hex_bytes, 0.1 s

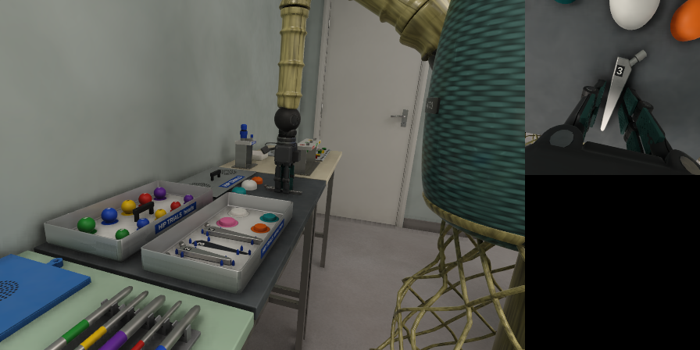R 86 299 1004, 1 100 0, 38 0 92, 33. Base. Camera 320, 1 25 97, 100 -4 0

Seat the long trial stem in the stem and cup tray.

800800800800800800DDB800800800
